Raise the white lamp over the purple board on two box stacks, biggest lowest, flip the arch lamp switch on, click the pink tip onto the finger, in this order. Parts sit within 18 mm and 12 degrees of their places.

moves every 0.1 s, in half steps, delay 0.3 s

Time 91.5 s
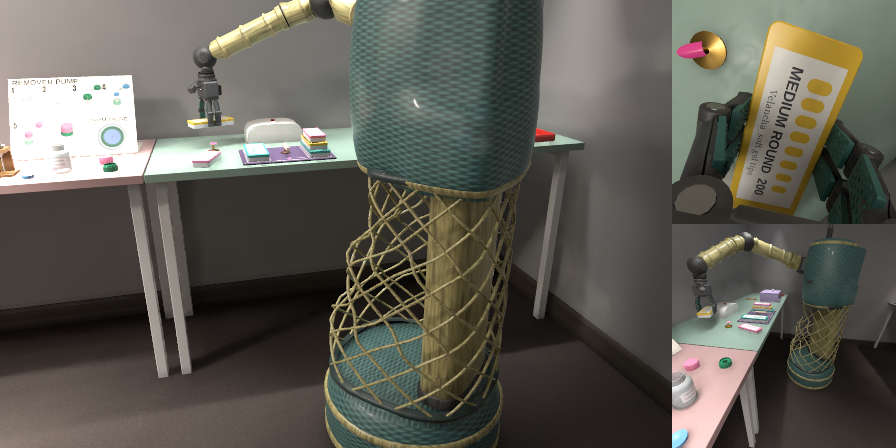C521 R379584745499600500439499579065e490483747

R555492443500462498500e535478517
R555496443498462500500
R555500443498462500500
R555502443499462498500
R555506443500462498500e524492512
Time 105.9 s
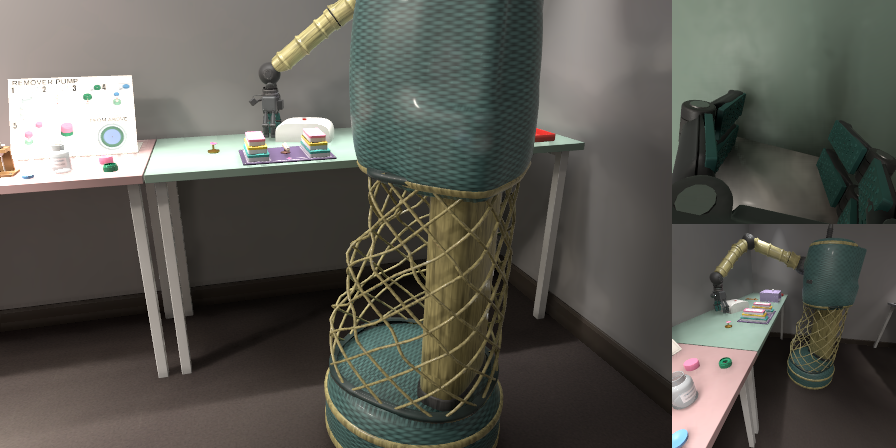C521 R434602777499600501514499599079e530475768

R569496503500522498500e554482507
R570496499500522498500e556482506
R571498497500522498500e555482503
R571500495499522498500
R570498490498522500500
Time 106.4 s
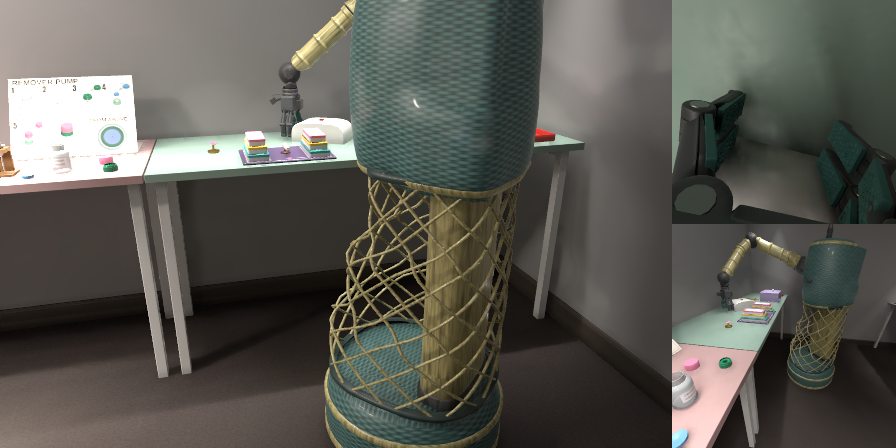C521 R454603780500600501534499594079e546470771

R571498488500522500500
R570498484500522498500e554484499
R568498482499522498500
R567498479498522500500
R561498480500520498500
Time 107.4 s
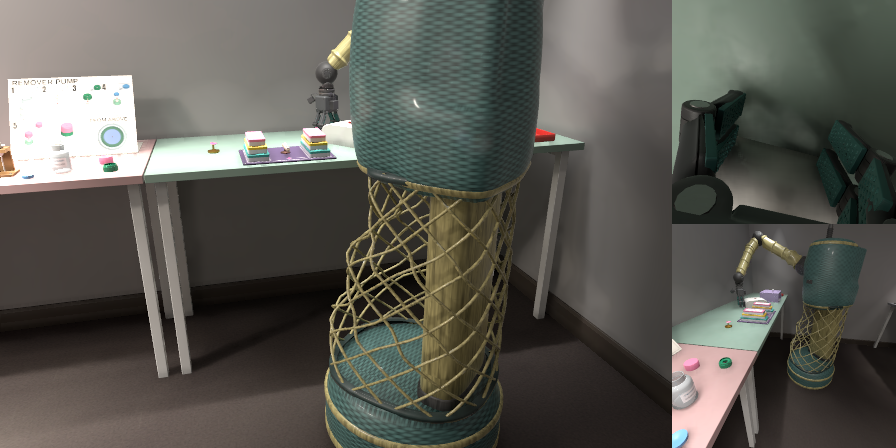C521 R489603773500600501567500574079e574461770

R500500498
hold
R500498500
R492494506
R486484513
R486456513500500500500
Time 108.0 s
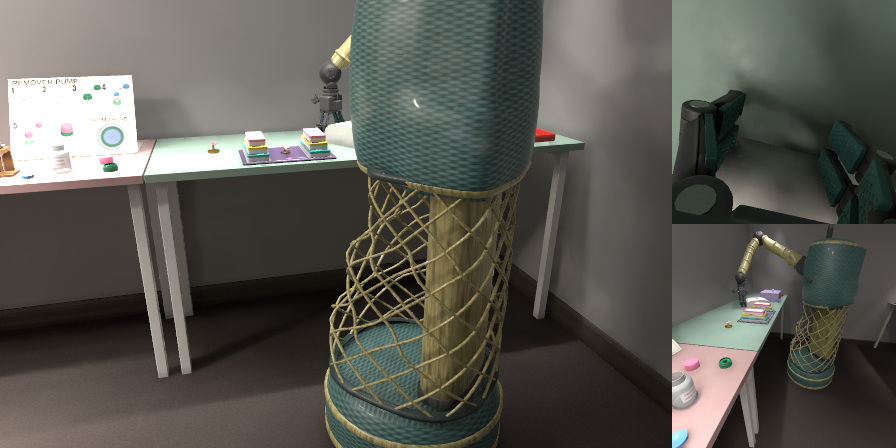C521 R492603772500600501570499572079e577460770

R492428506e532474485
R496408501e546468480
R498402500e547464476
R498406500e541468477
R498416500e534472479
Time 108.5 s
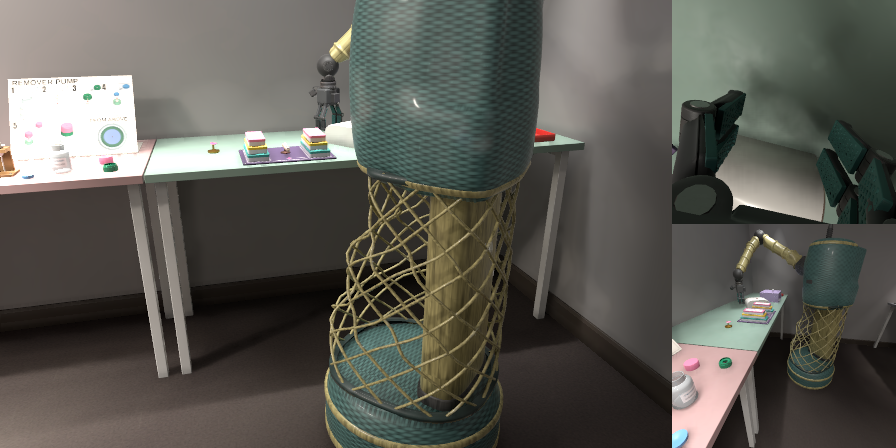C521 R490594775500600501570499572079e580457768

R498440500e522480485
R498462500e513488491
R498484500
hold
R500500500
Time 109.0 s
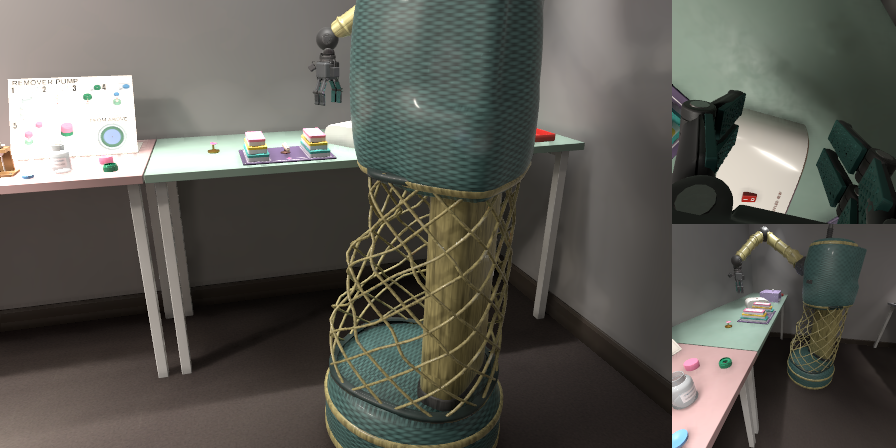C521 R490570774500600501570500572079e591449762

R500498500
hold
hold
B497500497
B489500490
B477501477
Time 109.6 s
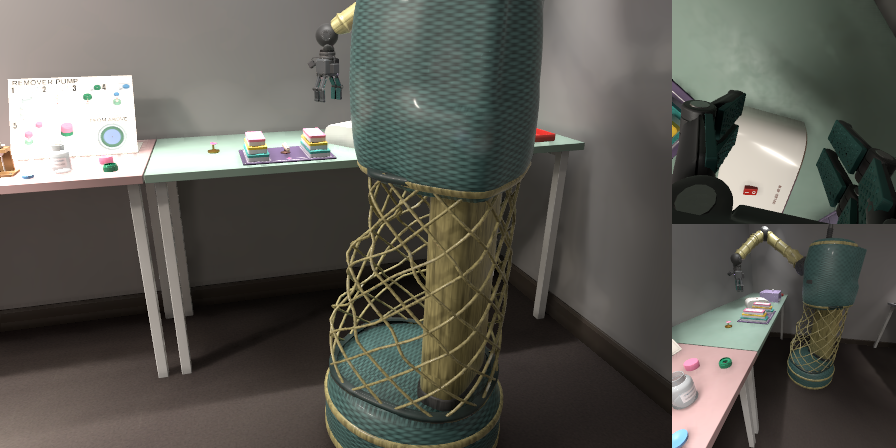C521 R490568775500600501570499572079e592449762

R505494495 B465502459
R511494497 B455503446
R509496498500502502500 B447504439
B441505434
B437506432
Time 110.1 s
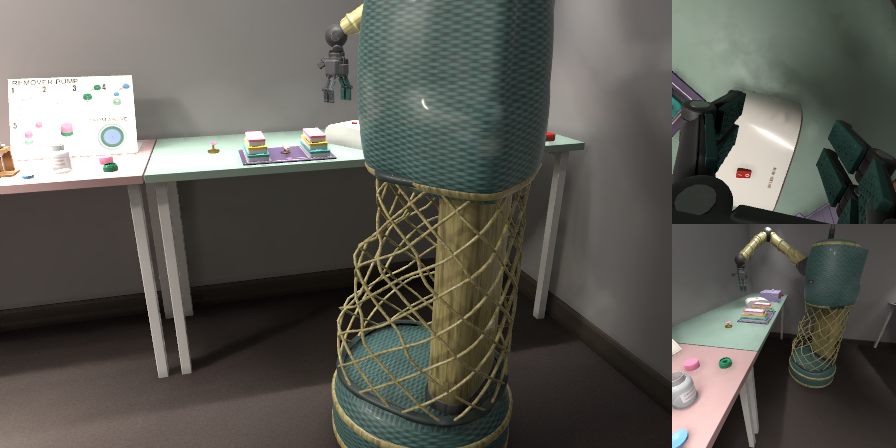C521 R504569772501600500572499569079e606448755

B436506433
B437506438
B440506443
B446505451
B455504461
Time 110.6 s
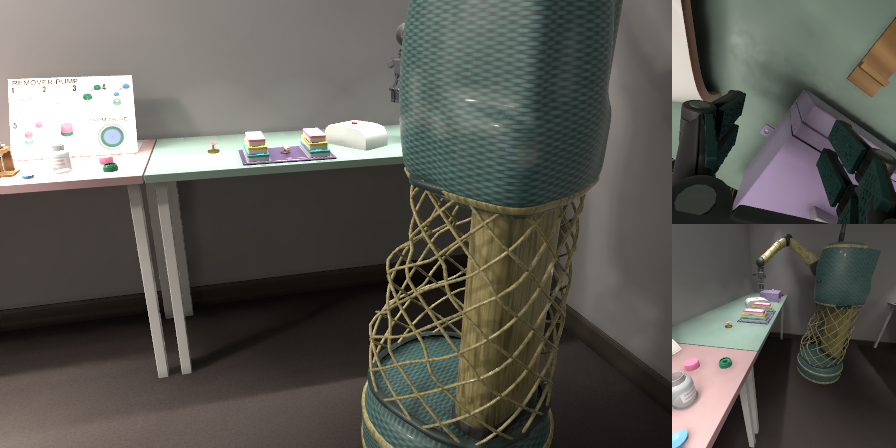C521 R572568760500600500587500550079e666449720

R494500501 B465504471
R493502502 B477503482
R493502502 B489503495
hold
hold
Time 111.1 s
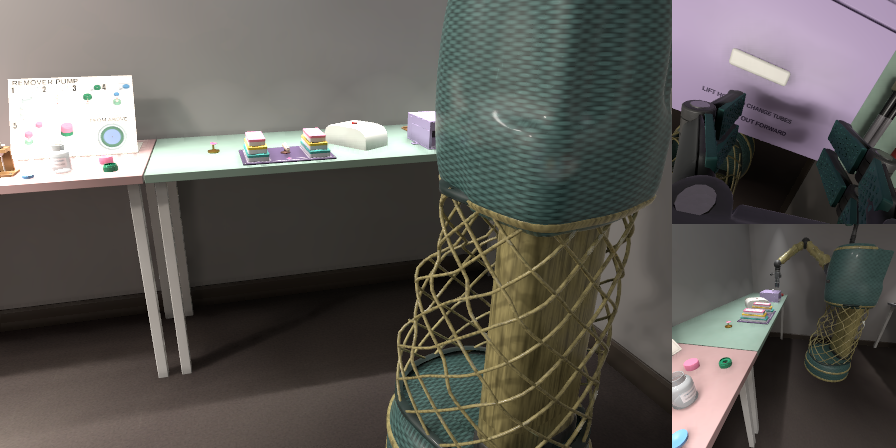C521 R623568737500600500594500533079e709449681

hold
hold
hold
hold
hold
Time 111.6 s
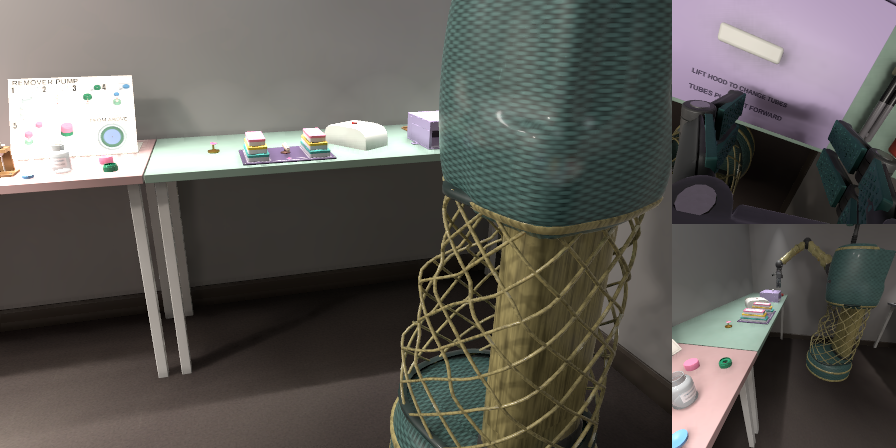C521 R624568735500600500594500533079e710448678

hold
hold
R487498503497498503500 B500500500
R471494507496496507500
R451490517493494513500
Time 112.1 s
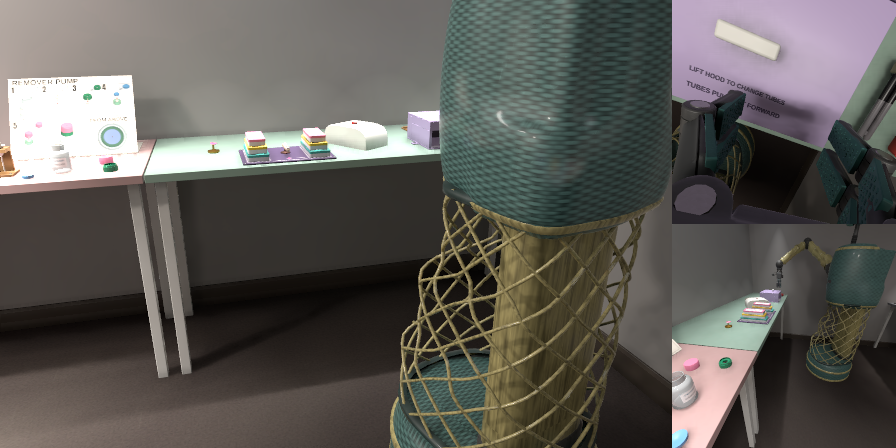C521 R625568735500600500595500533079e711449678

R430488524489492518494
R415488529487490521500e477542542
R406488531484488525500
R404488532483488527500
R402490532485488527494
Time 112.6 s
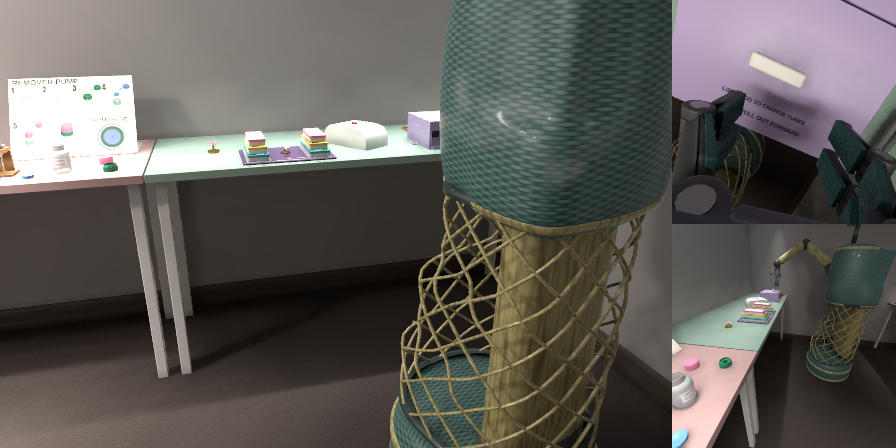C521 R615566738491599494593510536078e708452683

R400494531485488527500
R402496532485488527500e453556550
R402500532485488527500e449560549
R404506532485488527494e441562547
R404514530483490527500
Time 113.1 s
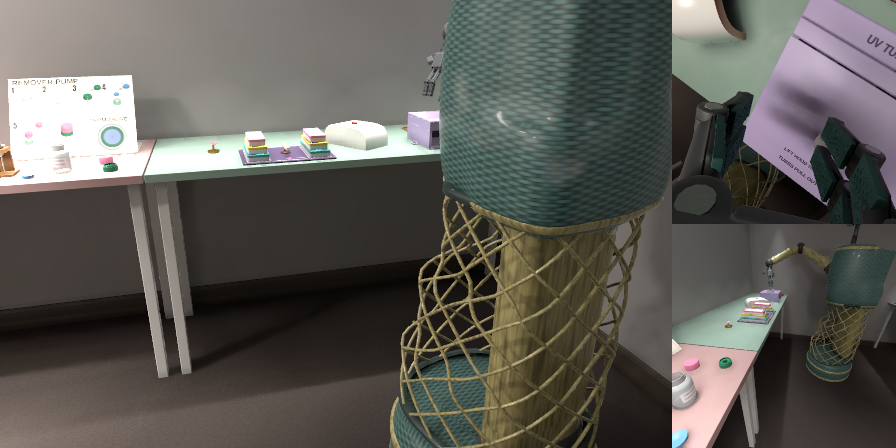C521 R588563747471593477582537543067e696464696

R404522530483490527500
R407532529485488527500
R411542528485488527500
R415552527485490527500
R420556524485490527500
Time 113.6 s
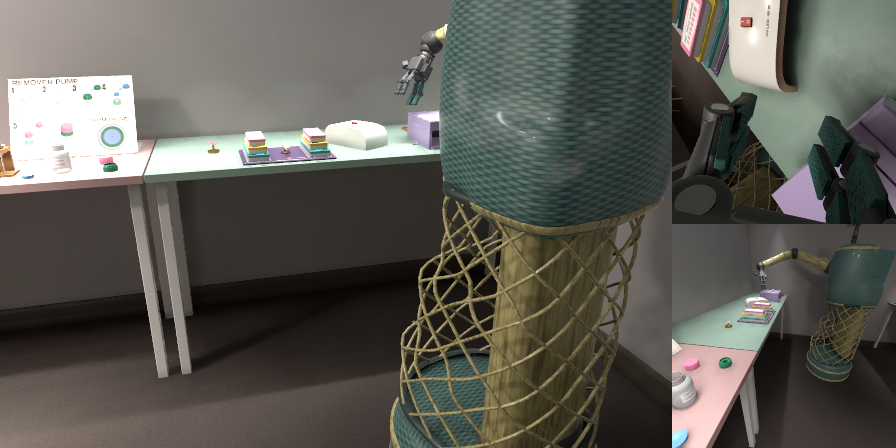C521 R562565755454578458565562544061e678480709

R427556521486490525500
R436552519487492521500
R454538513490494516500
R472522505495496511500
R487508501
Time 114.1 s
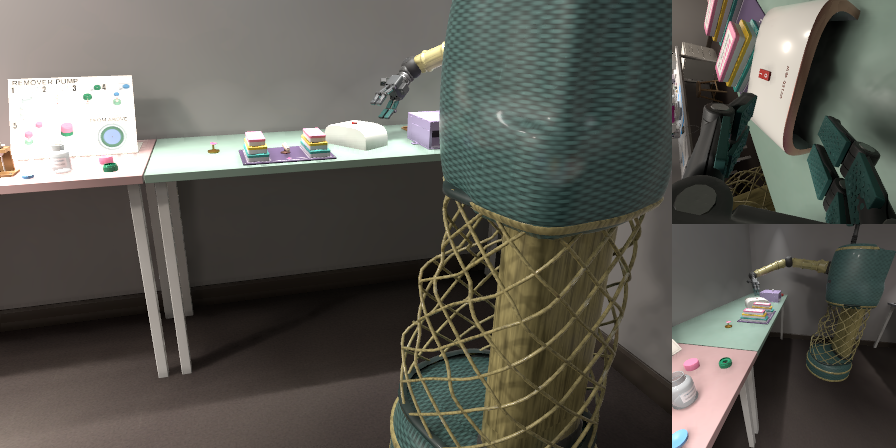C521 R540579763443558442543581539061e654505717

hold
hold
hold
R489504493
R478510482
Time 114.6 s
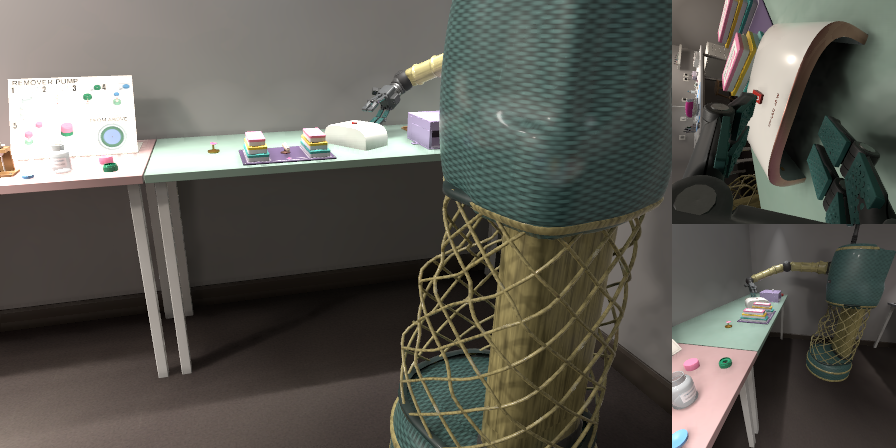C521 R533584765440550437534587536061e645515718

R464520469500498500500e487512501
R457528459e486514499
R464526462e490512500
R477516476
R491508487
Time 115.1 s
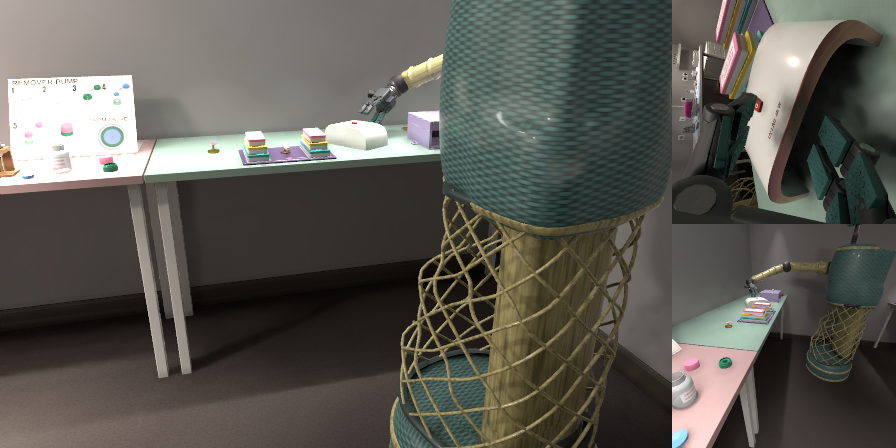C521 R528587761441550437534586537061e643516718

R497502497
hold
R500500500500500500460
R500498498500500500460
R500498498500500500460
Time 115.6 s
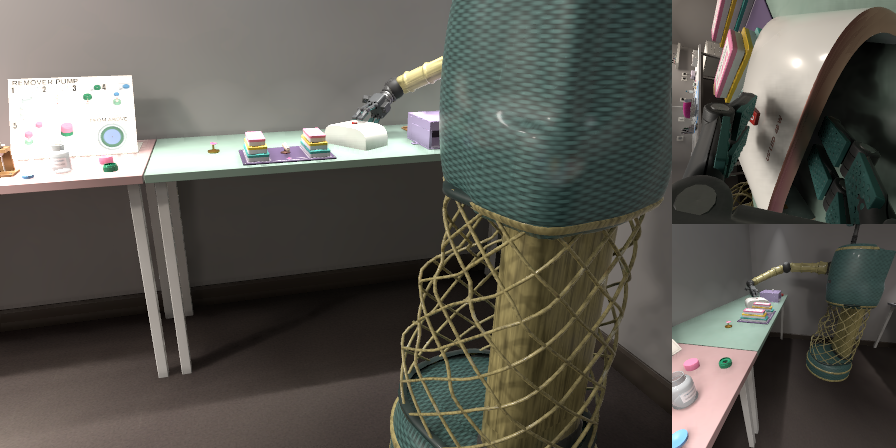C521 R523591755441550437534587537061e641518718

R500498500500500500464
hold
hold
hold
R500496500
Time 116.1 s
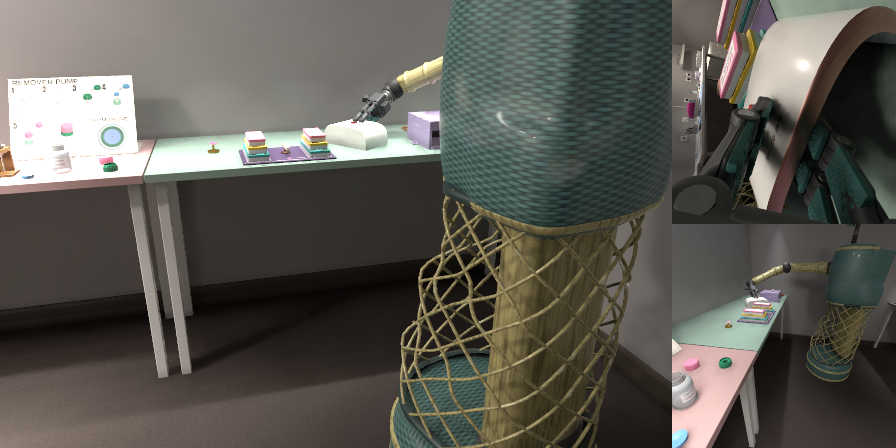C521 R523590755440548436533588535033e641518718

R500480500
R501454502
R503432505
R501422502
R500426500
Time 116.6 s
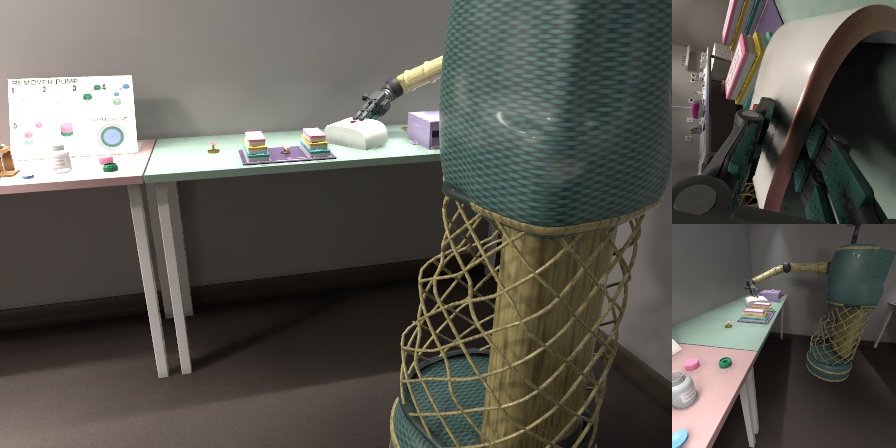C521 R522587755440547436532588534026e642518718

R498434500
R499456498
R500480500
R500492502
hold
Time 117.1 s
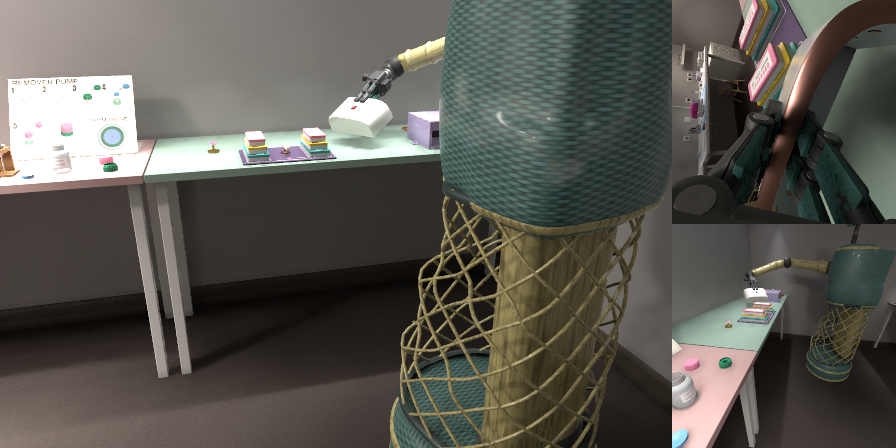C521 R523569755441551437535586537016e645505718

hold
hold
hold
R495494495500506502500e514504501
R488488489499510504500
R480480481500518508500
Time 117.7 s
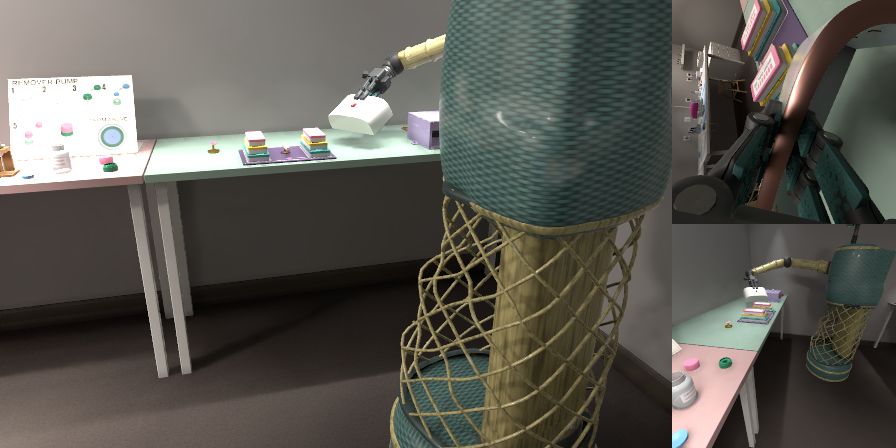C521 R523567755441551437534586537016e645504717

R470476472502526509500
R465472467502532511500
R463468466502534511500
R463468466502534511500
R461470464501534513500
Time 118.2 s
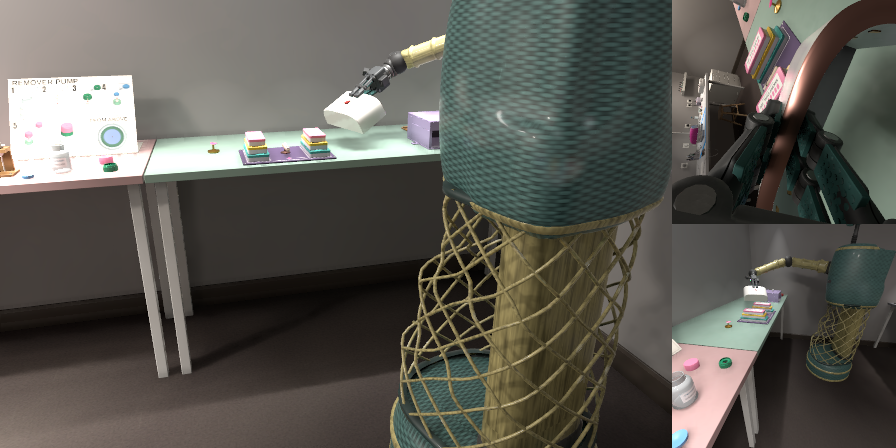C521 R517564751429548449536588532016e653501717

R460474461501534513500
R461476464502534511500
R460478463502534511500
R458478461503534511500
R457482459503532513500
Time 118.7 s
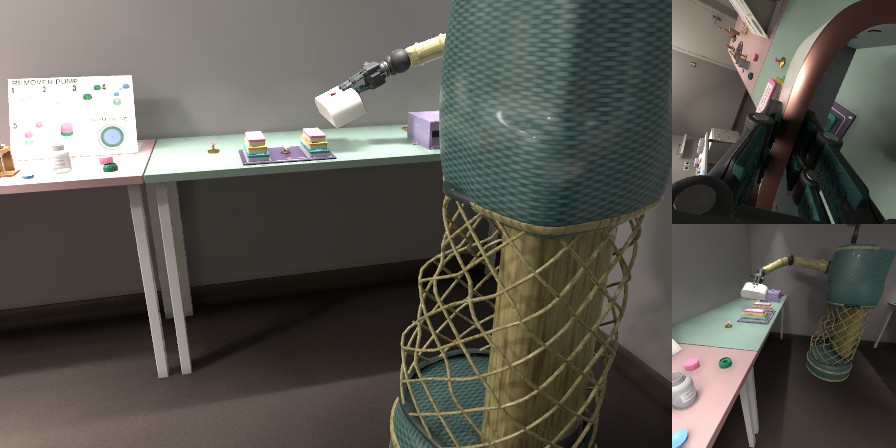C521 R506557742411541478536591522016e664497715

R457486459501532513500
R456490460502534511500
R456490460503534511500
R457492459503534513500e451526509
R457496459503534513500e442526509
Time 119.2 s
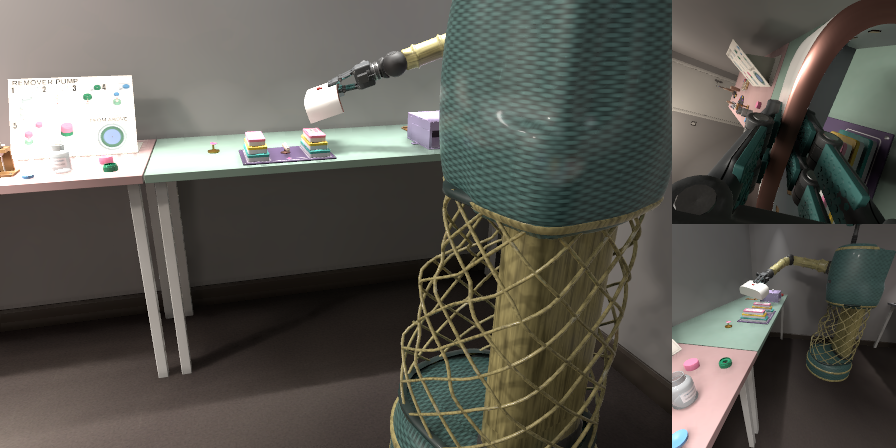C521 R495553732406532509533594512016e663496715

R457496459503532513500e430532508
R457498459503532511500e422534506
R457500459503534511500
R457506459503534513500
R457508459505534514500
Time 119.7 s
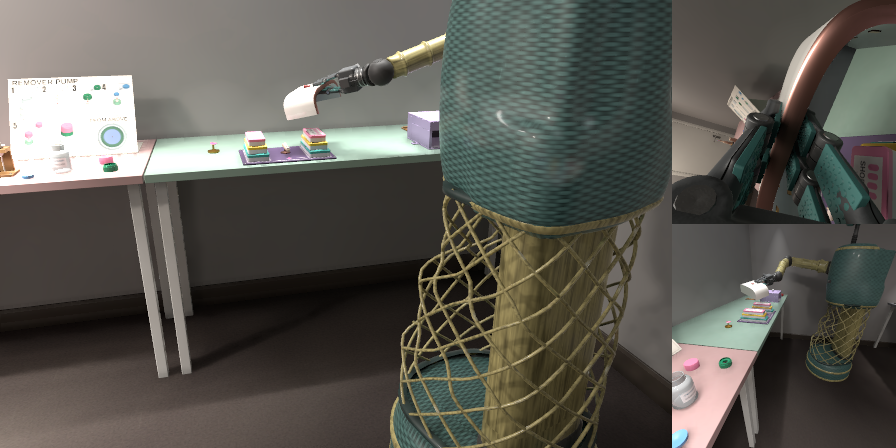C521 R483552722412522541526596505016e649501717

R458512461503534511500
R458514461503534511500
R459516459505534514500
R460520459505534514500
R460524461503534511500e394558464
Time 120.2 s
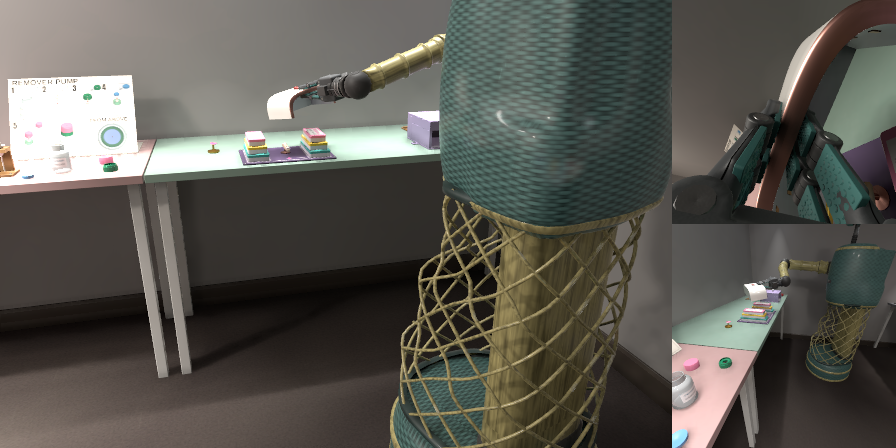C521 R472554712429513569518598500016e622510716

R462524462503534511500
R462524462505534512500
R462524462505534512500
R464528462505532512500
R475534469504524509500
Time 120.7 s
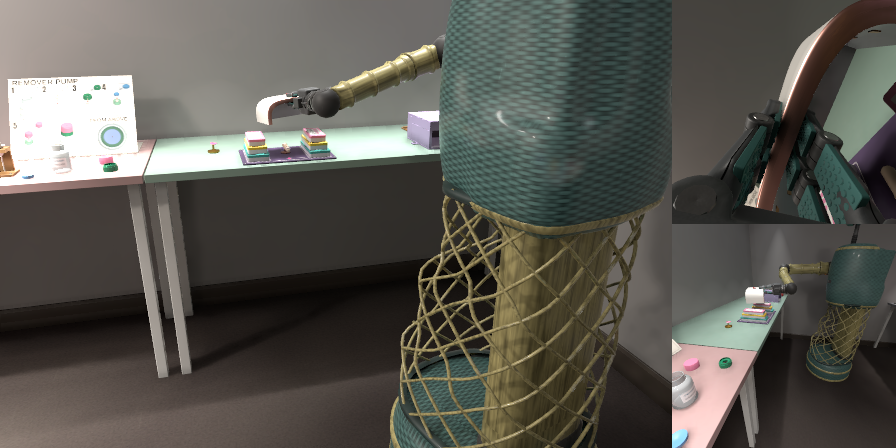C521 R462561702455505589507600498016e593524707

R484540480503514505500
R492536490
R499526496
R500512498
R500502500502500500500
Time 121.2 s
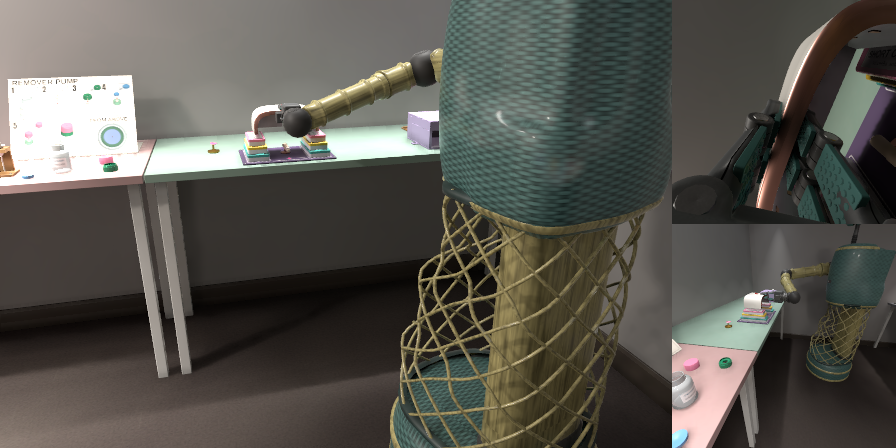C521 R455571695476501597500600499016e572537693

hold
hold
R500504498502500500522
hold
hold
hold
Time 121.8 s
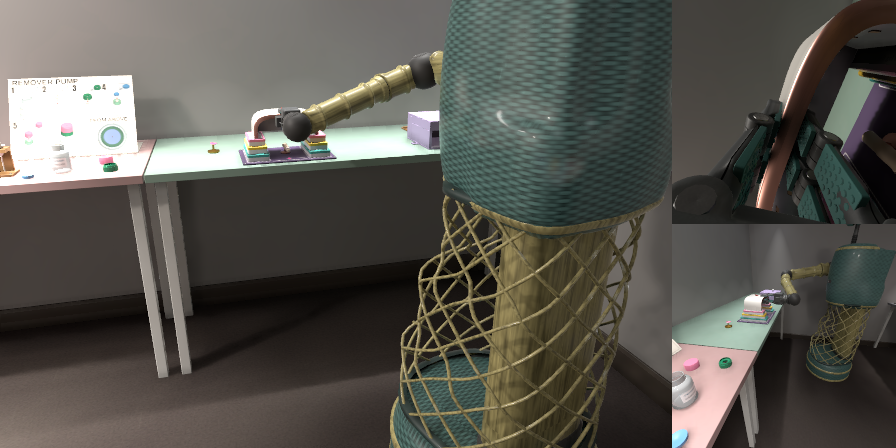C521 R455573695476501597500600499016e571538693

hold
hold
R503498488
R507498471
R510492451500500498500
R512486441499498494500e489498493
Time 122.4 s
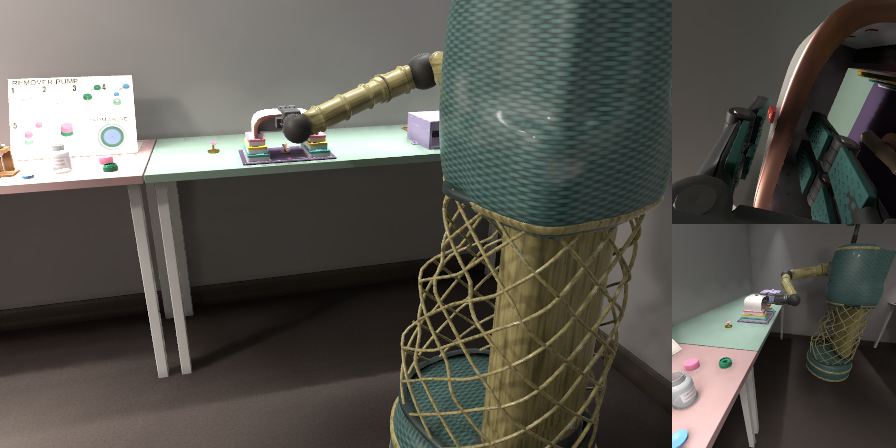C521 R455573695476500597500600500038e571539692

R508478457496494483500e501482504
R504472484495490472492e511462515
R500466500496488466500e518450521
R500466500496488466500
R500466500494488466500
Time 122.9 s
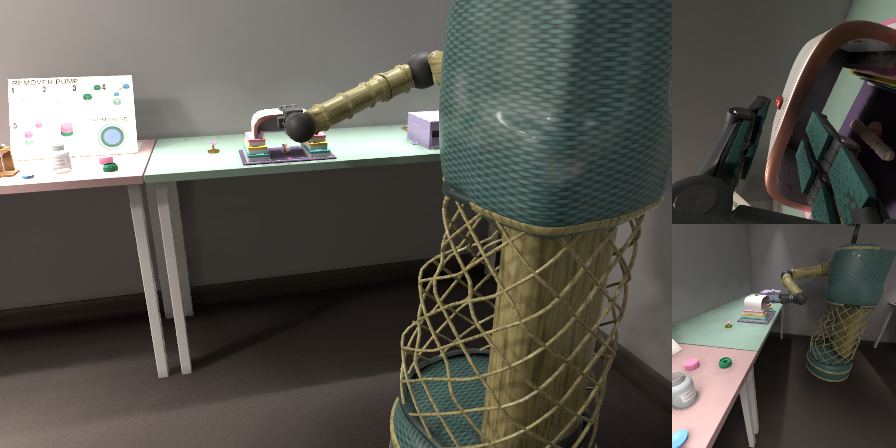C521 R458570683473502596506600499038e570537692

R500466502494488466494
R499466504494488468500
R496468507494488468500
R495470513494488466500
R496472517494486466493
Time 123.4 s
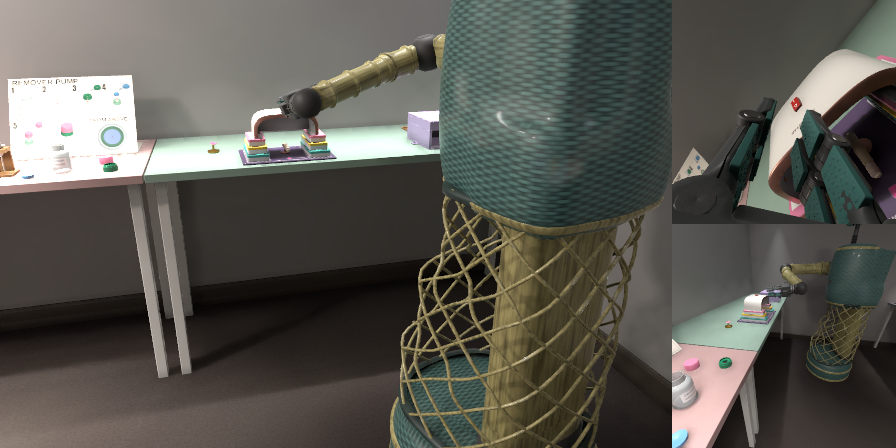C521 R458561683465517592538592498024e574523697

R495478521494486468500
R493484527494488468500
R492488531494488466500
R492494531494488466493e513474505
R492496531494486468500
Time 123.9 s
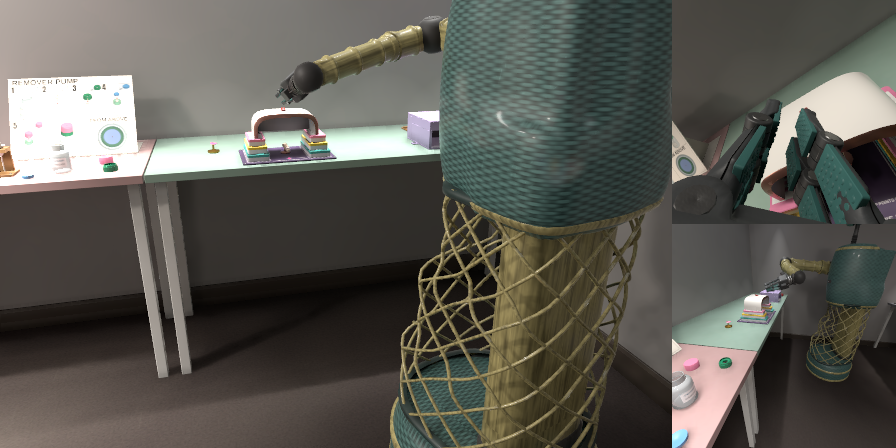C521 R457554686462533586565576500017e578510699

R494500532494486468500
R494500532494488466500
R492500531494488466497
R492500531494486468500
R494500534494488468500
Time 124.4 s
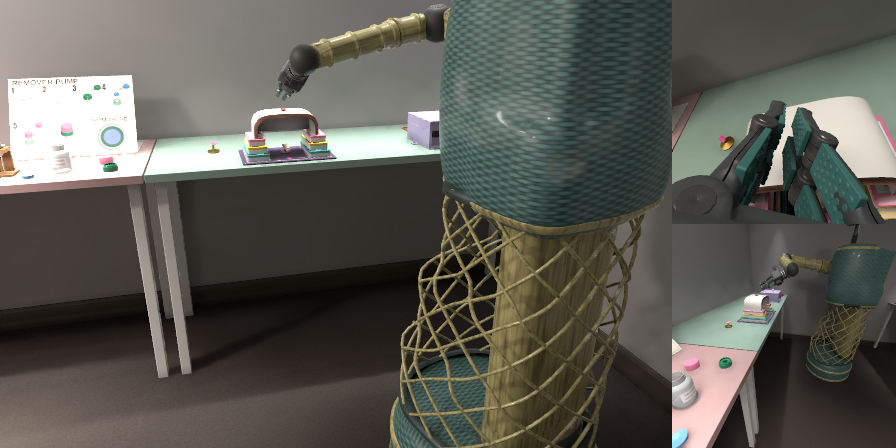C521 R455552695464549579586551506010e581501700

R494500534494488466500e493490494
R493500529496486466495e488488491
R493502527495488470500e488490491
R494500525495490472500
R497498520497492479500
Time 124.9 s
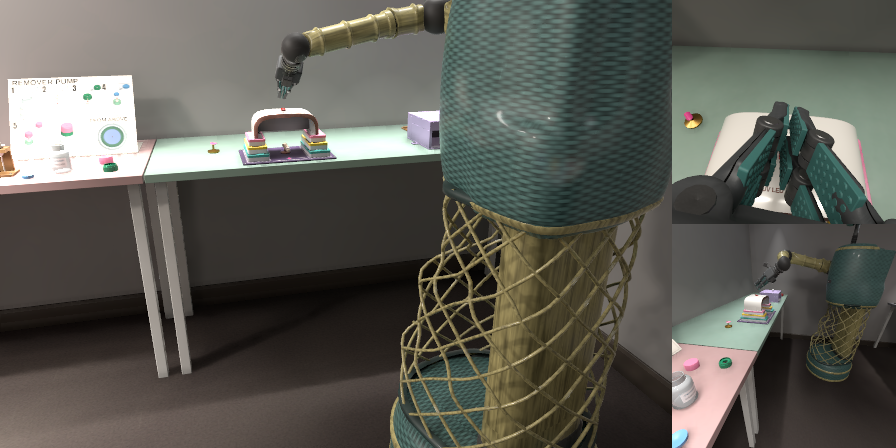C521 R453552704474563573596522516004e580496699

R497498512499494487500
R499500504
hold
hold
R500500500
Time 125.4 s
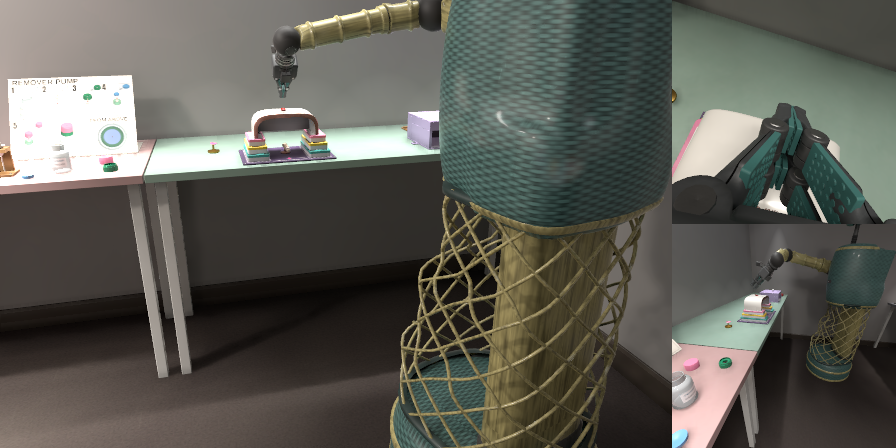C521 R451553710482571569597501524000e577494697

R500502500
R499512498
R499524496
R499538496500502500500
R498544500
R497536503
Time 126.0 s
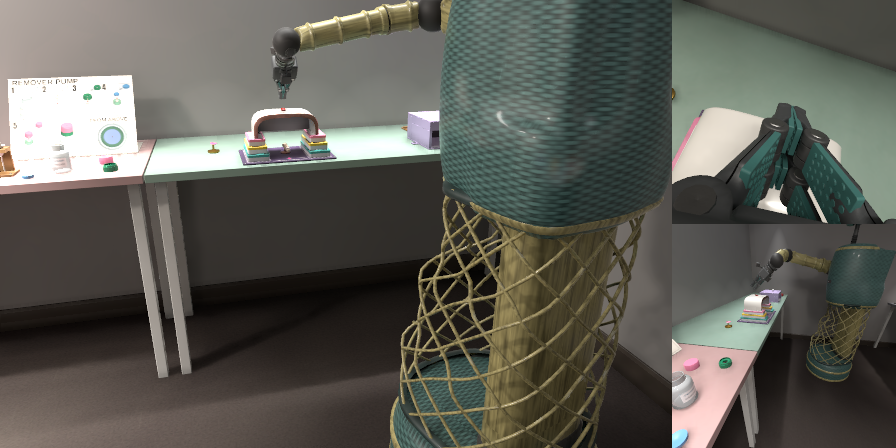C521 R451555710482571569597500524000e577494697

R499522506
R501512504
hold
R502504500499500498500
R501494496
